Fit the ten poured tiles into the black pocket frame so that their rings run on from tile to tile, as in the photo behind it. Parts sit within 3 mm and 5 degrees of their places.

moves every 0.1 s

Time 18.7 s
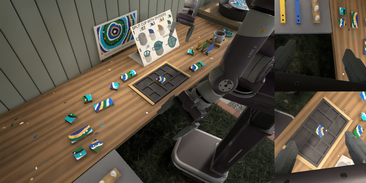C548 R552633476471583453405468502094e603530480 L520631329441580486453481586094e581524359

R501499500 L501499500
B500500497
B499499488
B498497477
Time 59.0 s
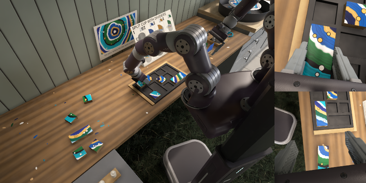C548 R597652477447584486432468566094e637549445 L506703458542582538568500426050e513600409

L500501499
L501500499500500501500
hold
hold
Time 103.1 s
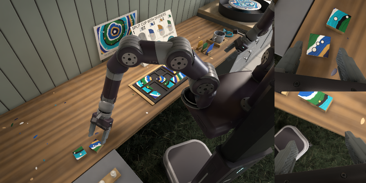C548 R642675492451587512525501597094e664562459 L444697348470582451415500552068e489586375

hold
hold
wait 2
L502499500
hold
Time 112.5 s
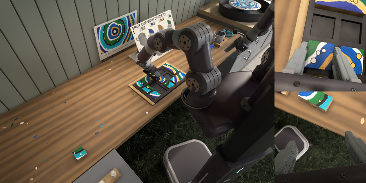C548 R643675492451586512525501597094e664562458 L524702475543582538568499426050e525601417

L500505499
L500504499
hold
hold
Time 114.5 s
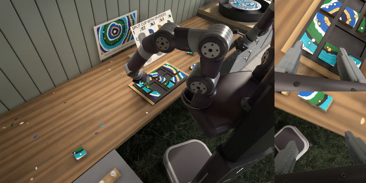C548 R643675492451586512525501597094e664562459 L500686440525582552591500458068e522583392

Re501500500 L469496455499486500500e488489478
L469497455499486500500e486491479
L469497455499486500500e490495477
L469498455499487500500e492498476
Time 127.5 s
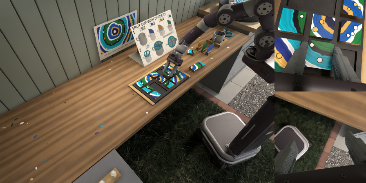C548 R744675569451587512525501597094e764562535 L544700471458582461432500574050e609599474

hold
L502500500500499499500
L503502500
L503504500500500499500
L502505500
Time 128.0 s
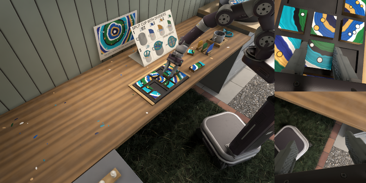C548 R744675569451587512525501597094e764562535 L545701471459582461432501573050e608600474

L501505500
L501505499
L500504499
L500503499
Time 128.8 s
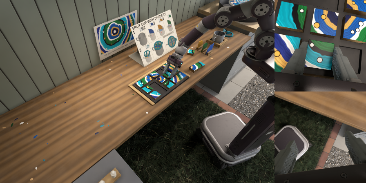C548 R744675569451587512525501597094e764562536 L545704471459582461432501573050e608602475

hold
hold
L500493500
L501481500
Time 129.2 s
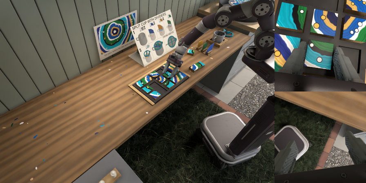C548 R743675569451587512525501597094e764562535 L545702472459582461432501573055e608601474

L506473501
L516472506500501499500
L528476512501501499500
L539483518501502499500
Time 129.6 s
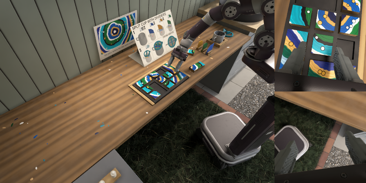C548 R744675569451587512525501597094e764562535 L553691476459583462433500574055e614591474

L546490521500502499513
L549495522500502499500
Re500500501 L549499522501503499500e523487512
Re499500501 L549502522501503499500e520487515
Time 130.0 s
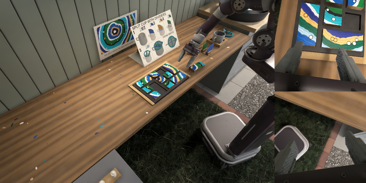C548 R744675569451587512525501597094e764562536 L574689486457583465437500577068e626584478

L548503522501502498500
L548504522501502498500
Re500500500 L549507522501502498500e521497518
L549510522501503498500
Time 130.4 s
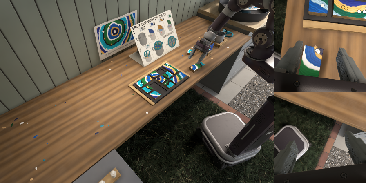C548 R744675569451587512525501597094e764562536 L594691496456584467440500580068e635582485

L544513519
L533513514501501498500
L521511508501501499500
L509508503501501499500
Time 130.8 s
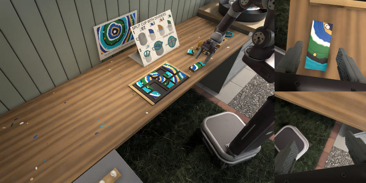C548 R744675569451587512525501597094e764562536 L606696501456584468441500581068e642585491

hold
L500501499
hold
hold
L495509494500500499500
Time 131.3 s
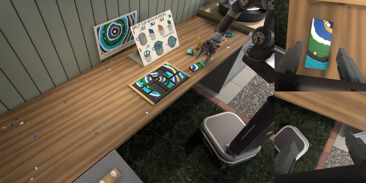C548 R744675569451586512525501597094e764562536 L606697502457585469442500581068e642585491

L489518490
L488519491
L491515493e490512505
L495510496e493507505
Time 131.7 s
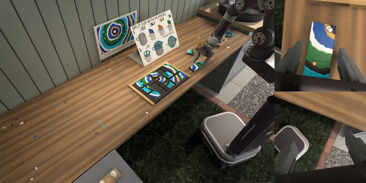C548 R744675569451586512525501597094e764562536 L602704498458585468441501581068e638591493

L498504498500500500460e496504502
L499500498500500500460e499501500
L499498499500500500460e499499499
L500498499500500500490e500499500
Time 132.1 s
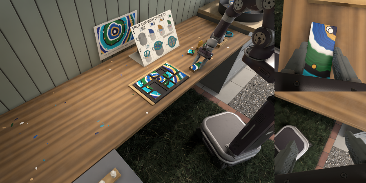C548 R744675569451586512525501597094e764562536 L602705498458585468441501581050e637592493

L500498499500500500490e500500500
L500499499500500500490e500500500
Le500500500
hold
hold
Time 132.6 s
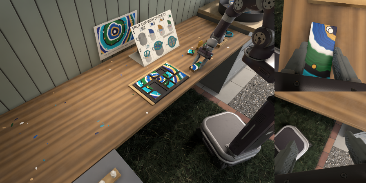C548 R744675569451586512525501597094e764562536 L602705498458585468441501581050e637592493

L500486499
L499474498501501500500
L492471494501504499500
L484474488501508497500
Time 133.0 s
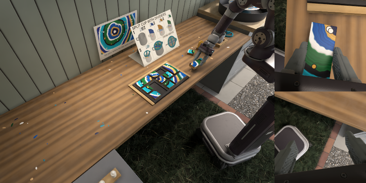C548 R744675569451586512525501597094e764562536 L600696496458586471445501584050e638584489

L475480483502513496500
L469486479503516495500
L467491477502517495500
L467493477501518496500
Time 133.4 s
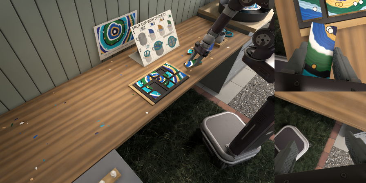C548 R744675569451586512525501597094e764562536 L587691488460591485467501594050e632576477

L467494477501518497500
L468495476501517497500
L467495476500518498500
L467496476500518499500
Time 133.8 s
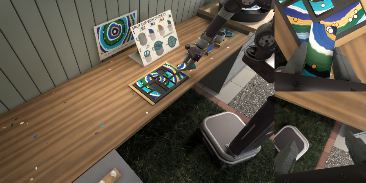C548 R744675569451586512525501597094e764562536 L573689478462593497493500600050e624573467

L467497476500517500500
L467498476499518500500
L467498476499518501500
L466499477500518502500
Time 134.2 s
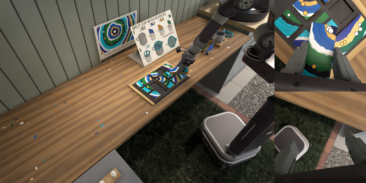C548 R744675569451586512525501597094e764562536 L559689468463593507520500598050e615574458

L466499477501517502500
L467500476501517503500
L467501476501518504500
L467502477501518505500
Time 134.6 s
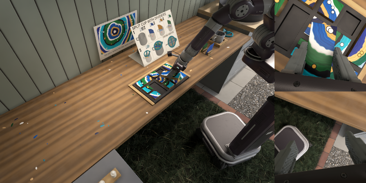C548 R744675569451586512525501597094e764562536 L546689459463591518543500590050e606579449

L468502477502518505500
L468503477503517505500
L470506479504516505500
L474509482504514505500
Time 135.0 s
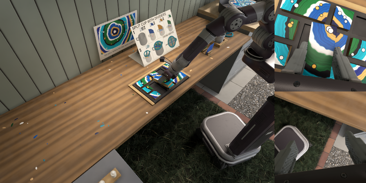C548 R743675569451586512525501597094e764562536 L531692449464587533567499574050e598588439

L480512486503510505500
L487514491503507504500
L494512496
L498509499
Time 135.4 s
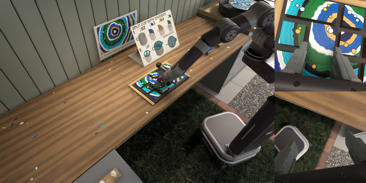C548 R743675569451587512525500597094e764562536 L526698446464585539573500568050e594599434

L500506501
L501504501
hold
hold
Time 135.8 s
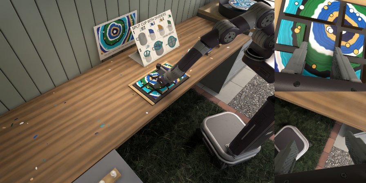C548 R743675569451587512525500597094e764562536 L526700446464585539573500568050e594601434

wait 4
L502498500
hold
hold
hold
L500500500500501500500
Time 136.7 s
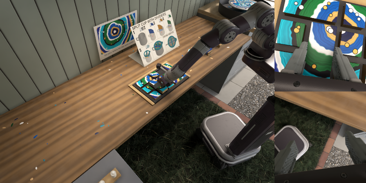C548 R743675569451587512525500597094e764562536 L526700446464585539573500568050e594600434

L501502500500501499500
L502503500
L502504500
L501504500
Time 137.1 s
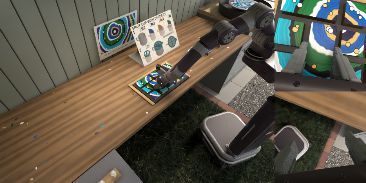C548 R743675569451587512525500597094e764562536 L527702446465585539573499568050e593602434

L501504500
L501504499
L501498500
hold
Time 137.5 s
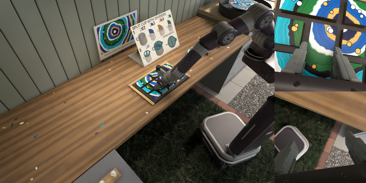C548 R743675569451587512525500597094e764562536 L527703446465585539573499568050e593603434

hold
hold
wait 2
L501499499
L501502499
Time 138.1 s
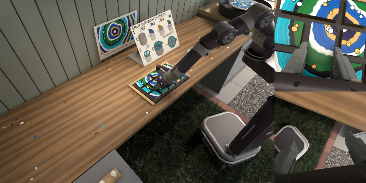C548 R743675569451587512525500597094e764562536 L527703446465585539573499568050e593602434

L501504499
hold
hold
hold
L501499500500500500510
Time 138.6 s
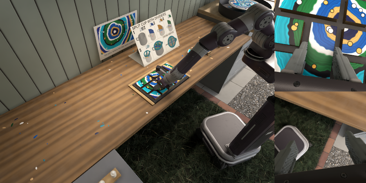C548 R743675569451587512525500597094e764562536 L527704446465585539573499568050e593603434

L501499500500500500505
hold
hold
L501492499
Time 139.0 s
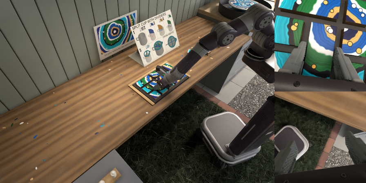C548 R743675569451587512525500597094e764562536 L527704446465585539573499568055e593603434

L501479499
L505472505
L513472514499498499500
L521476525499497499500
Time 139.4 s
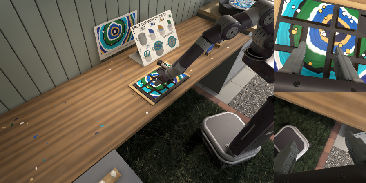C548 R743675569451587512525500597094e764562536 L529694449465585538573499569055e596594436

L528481535499496499500
L533487540499496498505
L535492541499496498500
L534494541499496498500
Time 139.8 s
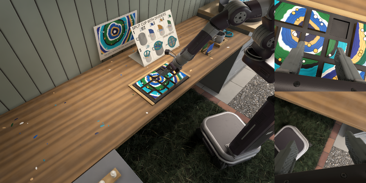C548 R744675569451587512525500597094e764562536 L541688465463587534568500573060e605583447

L534495541499496498500
L534497540499495498500
L535498540499495498500
L535498541499496497500
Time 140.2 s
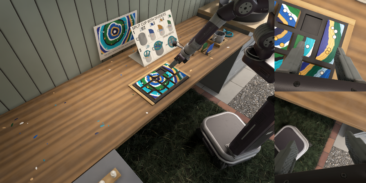C548 R744675569451587512525500597094e764562536 L555686483463588529562500578060e616578457

L534499541499496497500
L534500541500496498500
L534501540500496498500
L534502540499496498500
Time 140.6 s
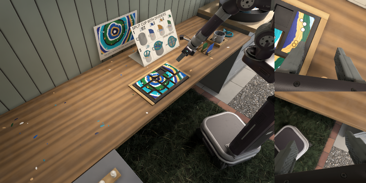C548 R744675569451587512525501597094e764562536 L570687500464590525557500582060e624576467

L534502541499496498500
L534503540500495498500
L534505540500495497500
L534506541500496497500
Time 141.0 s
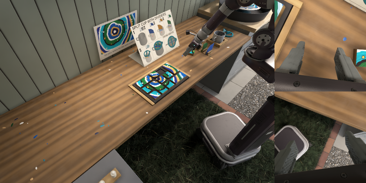C548 R744675569451587512525500597094e764562536 L584688518464591520550501586060e630576479

L534507541500496497500
L533508540500496498500
L534510540499496498500
L530512535500496498500
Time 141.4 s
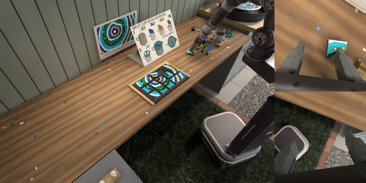C548 R744675569451587512525500597094e764562536 L598692536465592516544501590060e635579494

L522512526500497498500
L513510515
L505506506501500499500
hold
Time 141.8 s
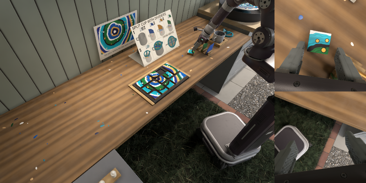C548 R744675569451586512525501597094e764561536 L605696544466593515542501591060e637583501

hold
hold
hold
hold
hold
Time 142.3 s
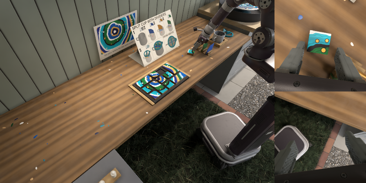C548 R744675569451586512525501597094e764562536 L604696544467593515542500591060e637583501

L499500498
hold
hold
hold
L495510500
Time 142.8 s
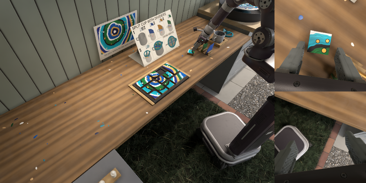C548 R744675569451586512525501597094e764562536 L604697543467593515542500591060e637583501

L490520501500500499500
L490522502
L492517502
L495510501500500500500
